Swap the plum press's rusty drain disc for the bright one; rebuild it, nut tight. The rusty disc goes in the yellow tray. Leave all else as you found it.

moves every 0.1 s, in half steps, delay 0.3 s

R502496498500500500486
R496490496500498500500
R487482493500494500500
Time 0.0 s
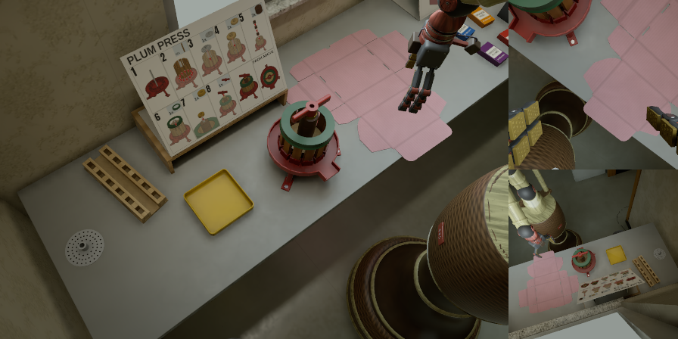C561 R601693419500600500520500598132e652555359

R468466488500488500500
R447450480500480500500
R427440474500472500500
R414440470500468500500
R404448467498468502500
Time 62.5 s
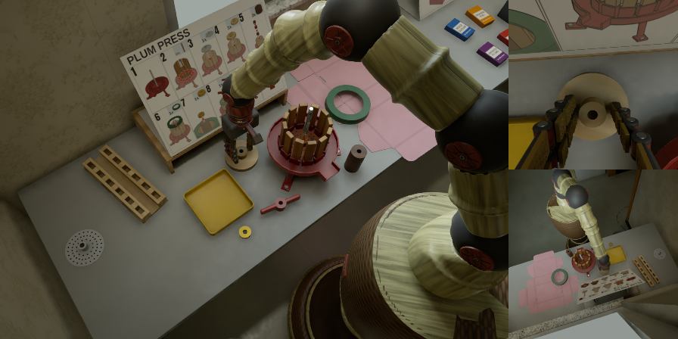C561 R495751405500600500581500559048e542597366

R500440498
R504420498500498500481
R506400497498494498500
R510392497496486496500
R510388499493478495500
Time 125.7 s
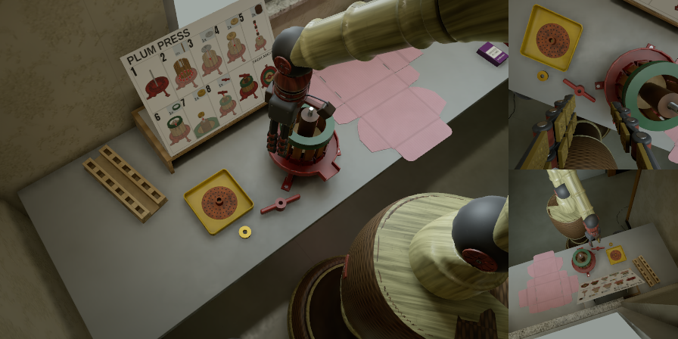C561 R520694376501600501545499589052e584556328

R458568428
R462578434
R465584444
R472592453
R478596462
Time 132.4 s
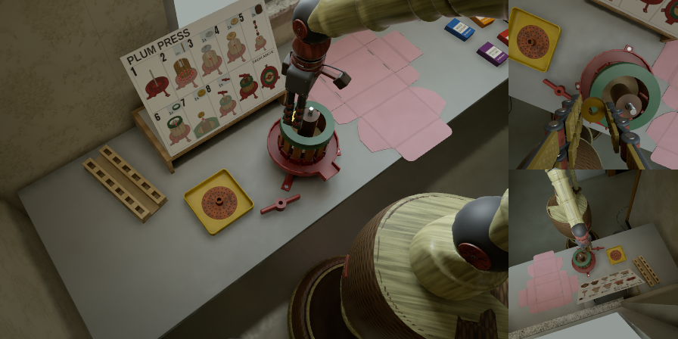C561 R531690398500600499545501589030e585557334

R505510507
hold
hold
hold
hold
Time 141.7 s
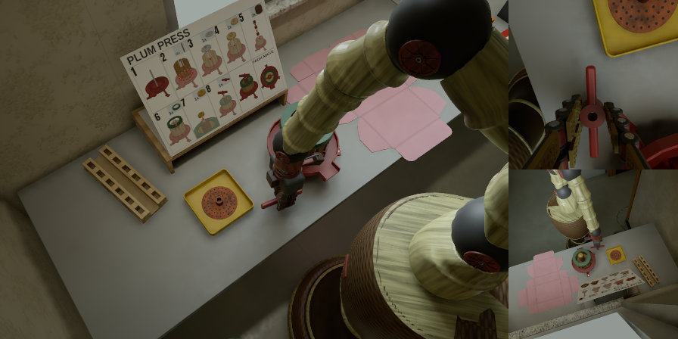C561 R524742365500600501458499591029e559577342

hold
hold
hold
R502482500500506502500
R502466502500514500500
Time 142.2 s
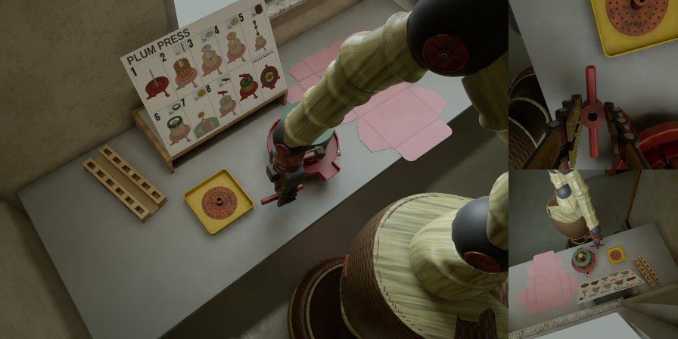C561 R524738365500600500458500591029e561574341

R502438504500528500500
R504418504500540500500
R505398507500550500500
R505392509500556498500
R506388515500558498500
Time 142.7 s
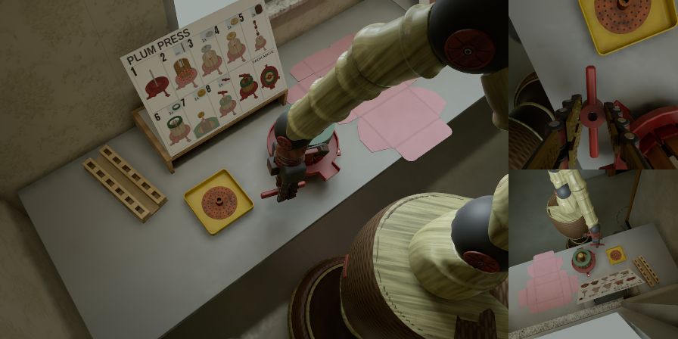C561 R524728366499600500475499597029e568568336

R509390523500558498500
R512394535500556500500
R515402547500552500500
R520426570500540498500
R522452590500526498500
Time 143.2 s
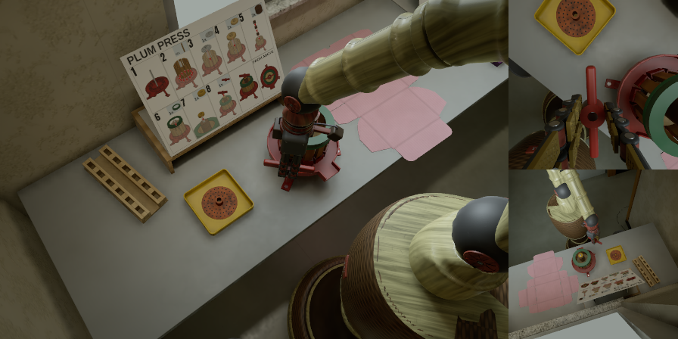C561 R526703369500600501520500598029e582558328

R524480604500514498500
R522494608
R524502600
R522502584
R516506553
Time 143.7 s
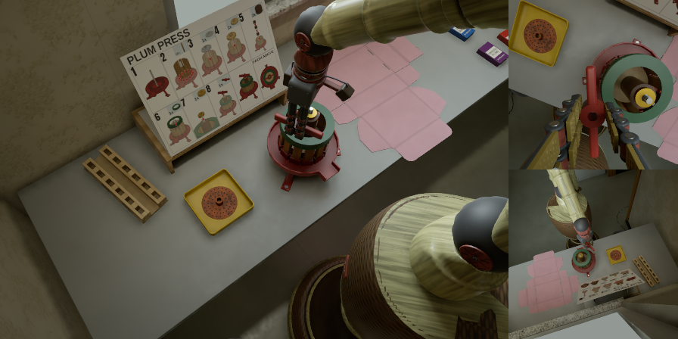C561 R531690393500600499545501589029e587556333

R509510527
R505508507
hold
hold
hold
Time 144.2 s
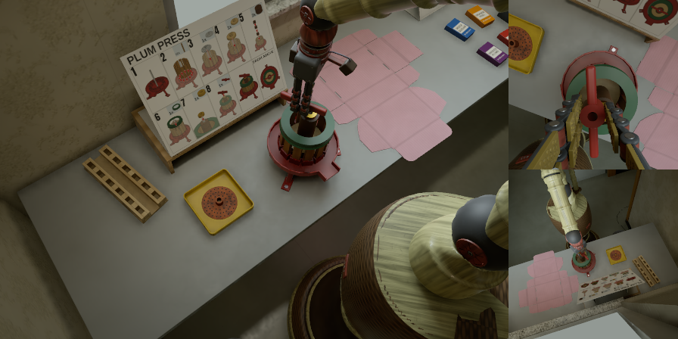C561 R534692406500600500545500589029e585558340

R514496502
R527496505
R533498504498498502500
R528502501
R516506500500500500500
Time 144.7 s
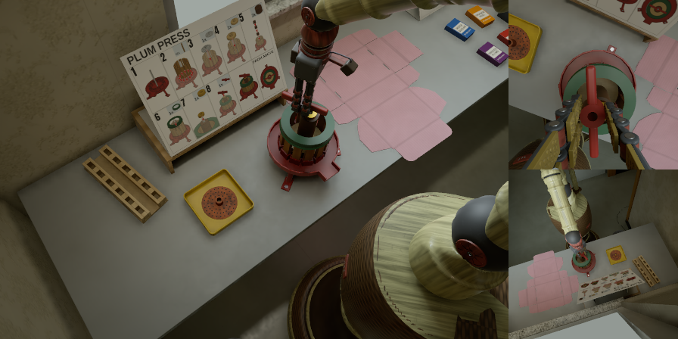C561 R537693407500600500545500589029e585558340

R506510499
R500512498
R502510496
R502504498
hold
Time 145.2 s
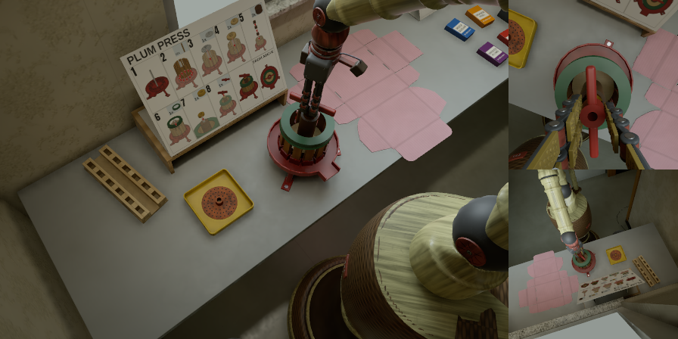C561 R540695407500600500545500589029e586559341

hold
R500496500500500500540
R500496498500500500540
R500496498500500500540
R500496498500500500540
R502498498500500500540
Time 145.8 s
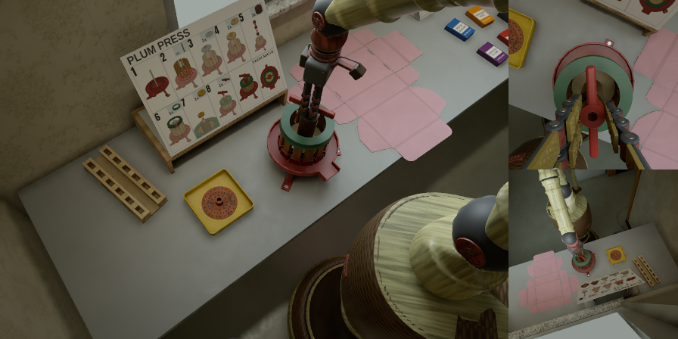C561 R540697407500600500545500589029e586559342

R504498498500500500540
R504498496500500500540
R502496496500500500540
R502496498500500500540
R502496498500500502540
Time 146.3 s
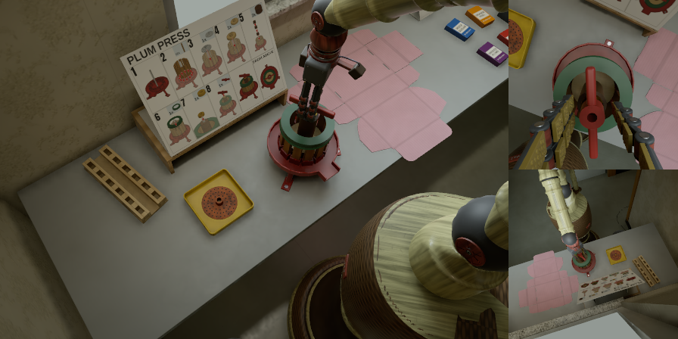C561 R540697407500600500545500589057e585559342

R502498498500500502539
hold
hold
R502496498
hold
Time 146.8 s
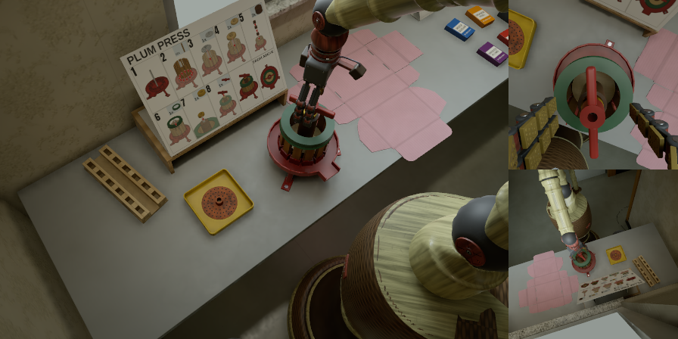C561 R540697407499600500545501589106e586559342

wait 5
R502498496
R499498494
R499500492
R499500492
R499502490
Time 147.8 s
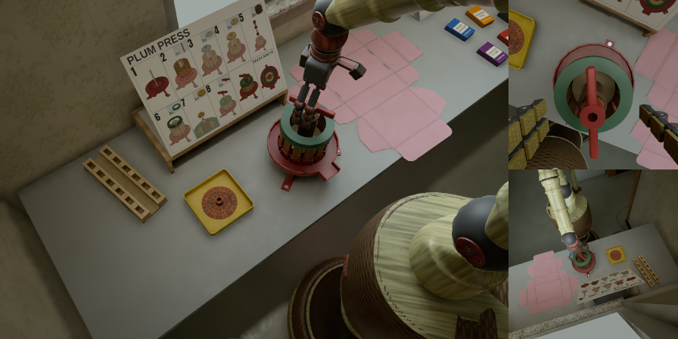C561 R540697407499600500545501589118e586559342

R497502488
R496504486
R496504486
R498504482
R510502465
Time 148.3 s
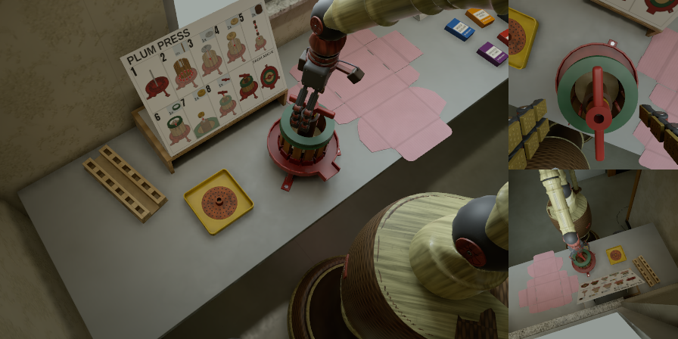C561 R539698405499600500545501589118e585560342

R522502445
R518498426
R503496417
R471496427
R443498446
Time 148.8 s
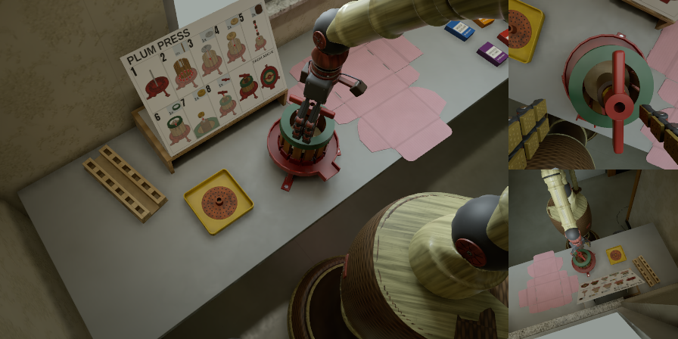C561 R541700397499600500545500589118e587558338

R424500487
R424500523
R448498558
R481498577
R525496576
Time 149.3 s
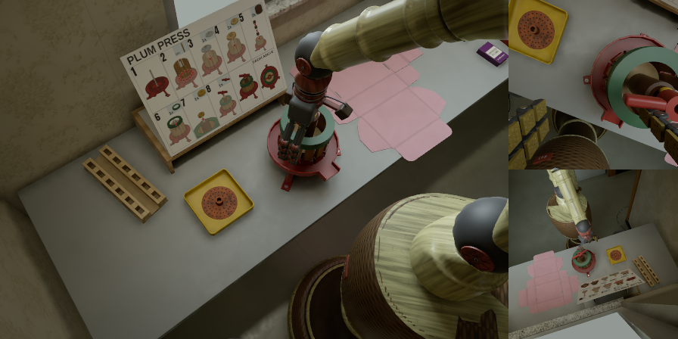C561 R527700386500600500545500589118e582559334

R557498558
R577498519
R581496483
R560496445
R532496424502500498500
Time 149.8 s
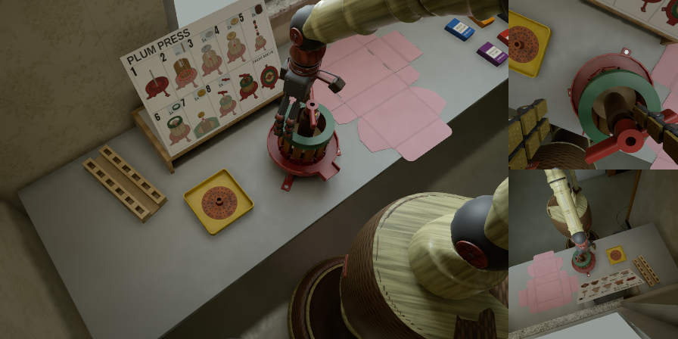C561 R534700401499600499545502590117e583560341

R489498421
R454498433
R430500466
R422498503
R437498544
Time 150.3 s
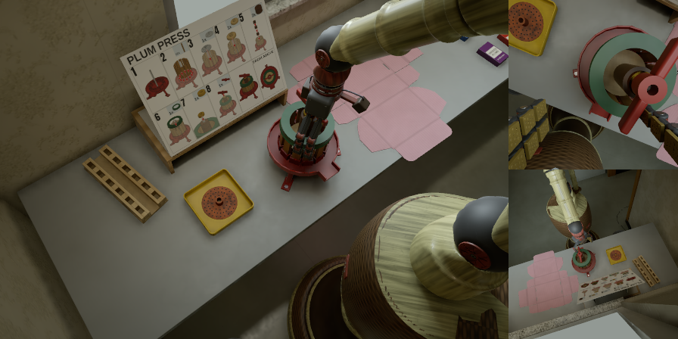C561 R537700385500600501544500590118e588557331

R464498569
R505498578
R540496570
R571496538
R581496503
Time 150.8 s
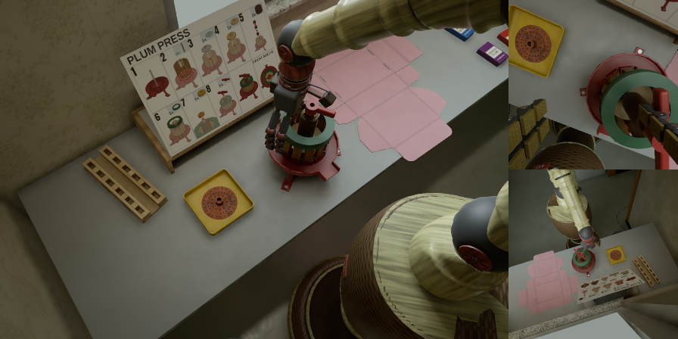C561 R525701396500600499545500589118e579561340

R572498460
R549498432
R509498418
R471498425
R438498451
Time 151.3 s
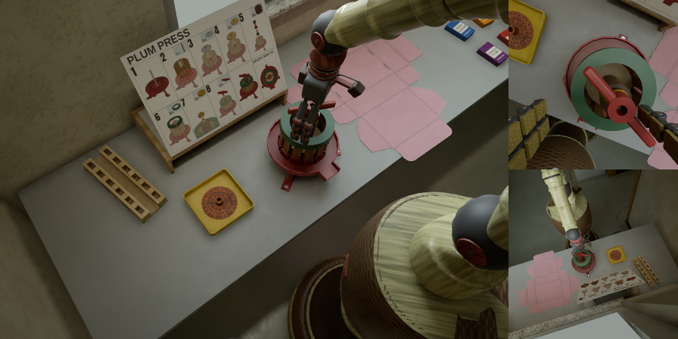C561 R541701394499600500544501590118e588558336

R424498485
R427498527
R446498558
R487498576
R523496576
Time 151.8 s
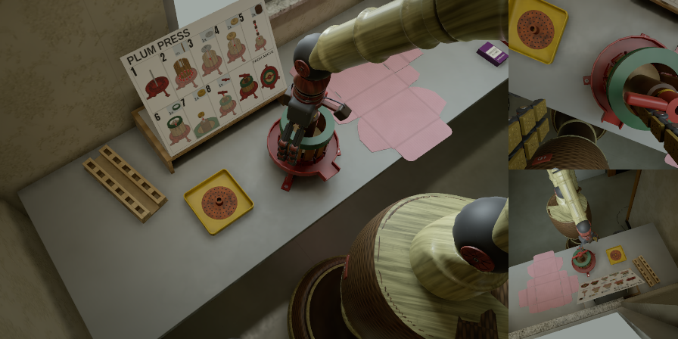C561 R529701384500600500545499590118e584558333

R558496554
R577496523
R578498479
R562496445
R527498422
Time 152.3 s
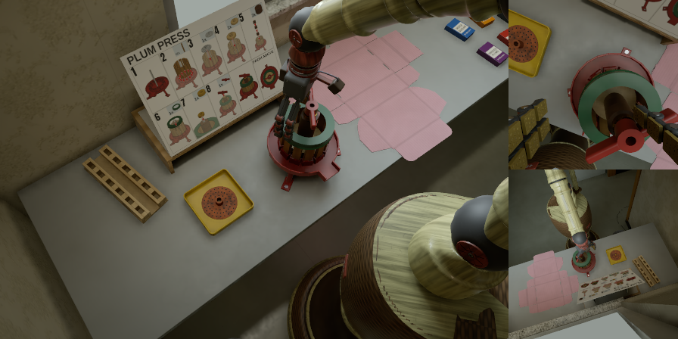C561 R532701401500600499544501590117e580561342

R491498419
R453500437
R428498466
R423498509
R435498544
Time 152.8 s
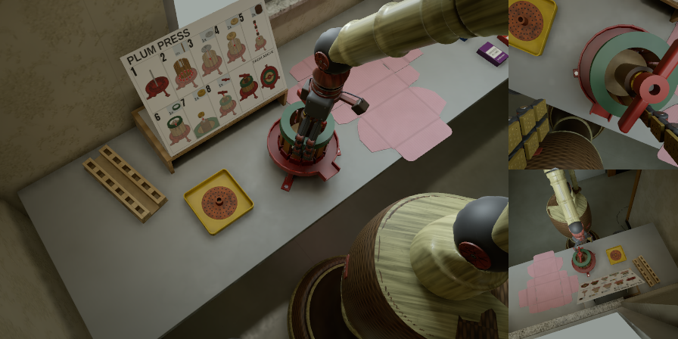C561 R538701385500600501544500590118e587557332

R468498570
R505498578
R544496565
R569496540
R572496510
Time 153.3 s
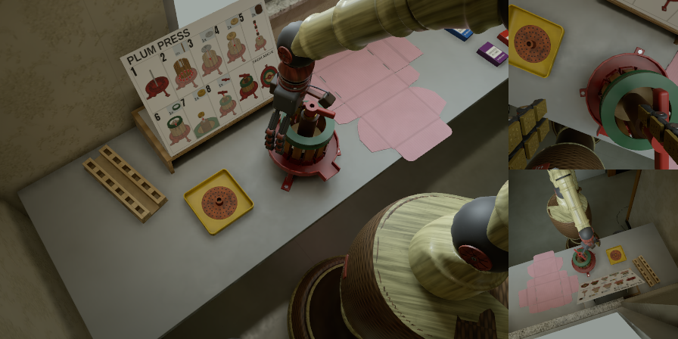C561 R525702396500600499545501589118e579561341

R557496487
R532498484
R511498491
hold
hold
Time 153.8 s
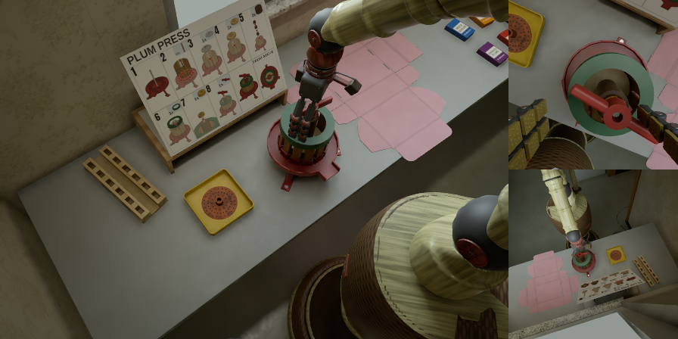C561 R539701400499600500544501590118e585560340

R502496502500492500460
R502494504500482500460
R501492512500466500460
R500492518502450500500
R499492522502438500460
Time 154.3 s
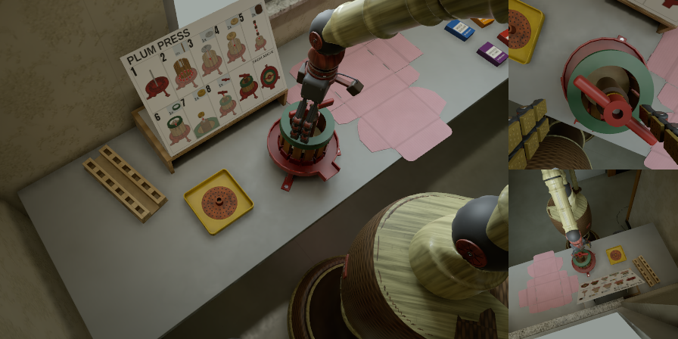C561 R539701400500600500541501591118e585560340

R499490522500434500460
R500490520500436500460
R504490518500442500460
R509488507502458500466
R510488499502474502460
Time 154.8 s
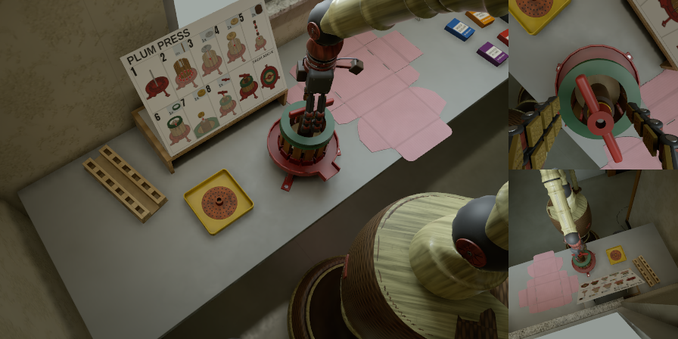C561 R539700406500600500487500599080e584561343

R507490495500488502460
R506496495500498500468
hold
hold
hold
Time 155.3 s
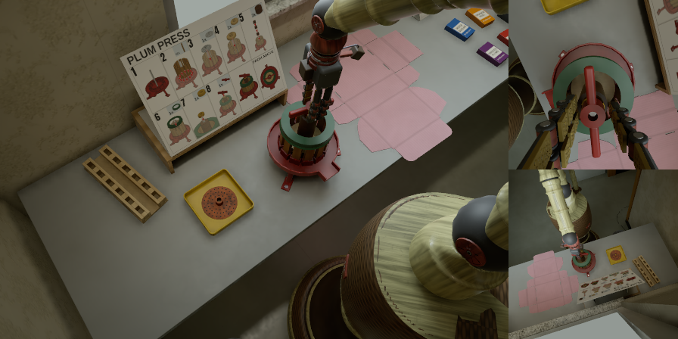C561 R540698407500600500465500594034e585560343

hold
hold
hold
hold
hold
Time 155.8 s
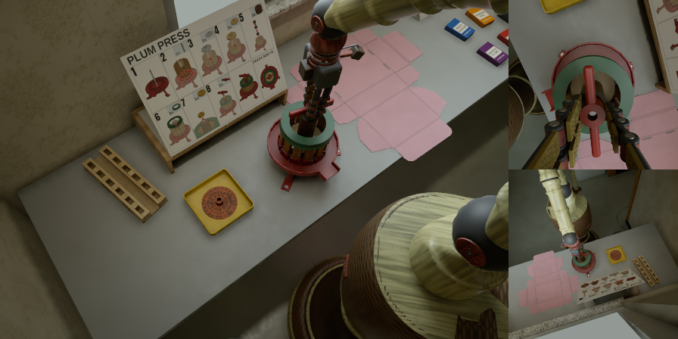C561 R540698407500600500466500594029e585560343

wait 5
R502498498500544500500
R502498498500588500500
R500498498500610500500
R500498498500610500500
R500498498500610500500
R500498498500608500500
R500498498500590500500
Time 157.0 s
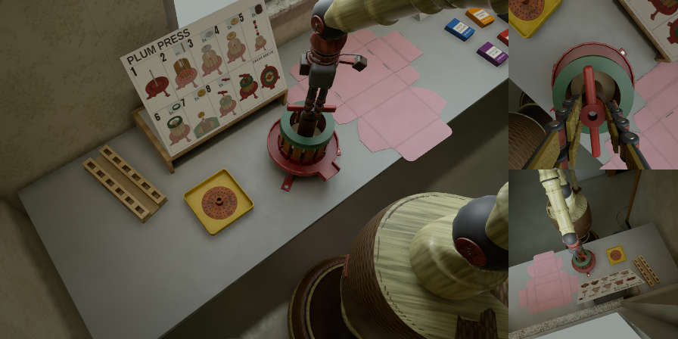C561 R540698407500600500525500597029e585560343

R500498498500568500500
R500498498500556500500
R498498498502556500500
R498498500502556500500
R498498500502556500500
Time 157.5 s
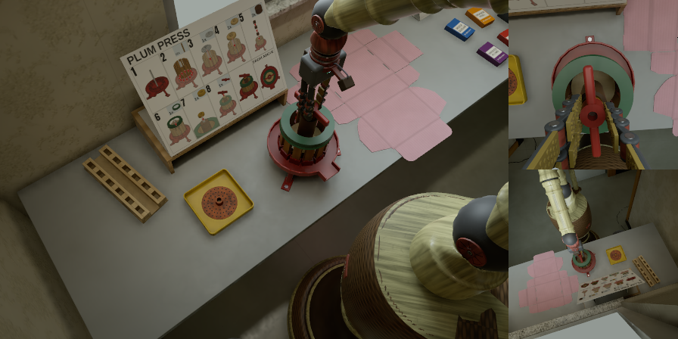C561 R541699407500600500586500550030e585560343

R498498502500556502500
R500498502500552502500
R500498502502534502500
R500498502502516502500
hold
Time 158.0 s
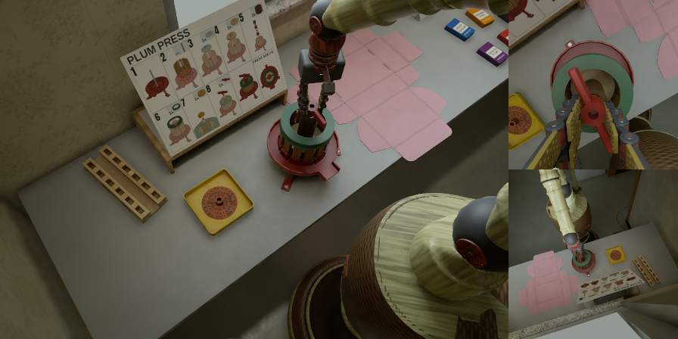C561 R540699406501600499600499509029e584560343

hold
R500496502502496502531
R500496502502490502500
R500496502502484502500
R500496502500480500500
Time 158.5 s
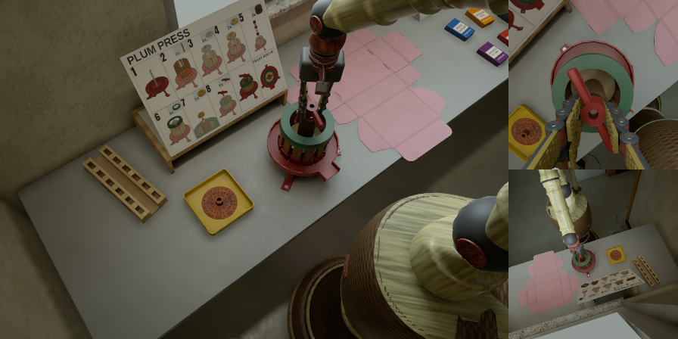C561 R540699406501600499600499495029e585560343

R500496502500478500500
R502496500500480500500
R502484498502486502500
R504468496
R503444494
